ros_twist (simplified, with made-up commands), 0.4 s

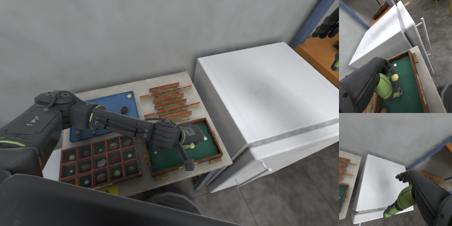R 471 -260 443, 0 0 -100, 100 0 0, 96, tips 15 -12 123, 21 106 124, 4 106 125, -13 107 122, -28 104 102. L 350 -19 61, 2 -2 -100, -69 72 -3, 10, tips 17 -28 106, 18 -63 108, 6 -44 72, -10 -40 65, -21 -39 58. Base. Head 12 56. Camera 93 13 659, 54 11 -83, 20 -98 0

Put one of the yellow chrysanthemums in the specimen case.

right_twist: {linear: {x: 0.000, y: -0.001, z: 0.000}, angular: {x: 0.00, y: 0.00, z: 0.00}}
right_gripper: {position: 0.096}
right_thumb: {thumb_x: 0.000, thumb_y: 0.000, thumb_z: 0.000}
right_index: {index_x: 0.000, index_y: 0.000, index_z: 0.000}
right_middle: {middle_x: 0.000, middle_y: 0.000, middle_z: 0.000}
right_ring: {ring_x: 0.000, ring_y: 0.000, ring_z: 0.000}
right_little: {little_x: 0.000, little_y: 0.000, little_z: 0.000}
left_twist: {linear: {x: -0.010, y: -0.079, z: -0.120}, angular: {x: 0.00, y: 0.00, z: -0.06}}
left_gripper: {position: 0.009}
left_thumb: {thumb_x: 0.000, thumb_y: 0.000, thumb_z: 0.000}
left_index: {index_x: 0.000, index_y: 0.000, index_z: 0.000}
left_middle: {middle_x: 0.000, middle_y: 0.000, middle_z: 0.000}
left_ring: {ring_x: 0.000, ring_y: 0.000, ring_z: 0.000}
left_little: {little_x: 0.000, little_y: 0.000, little_z: 0.000}
cmd_vel: {linear: {x: 0.000, y: 0.000}, angular: {z: 0.000}}
head: {pan: 0.00, tilt: 0.00}
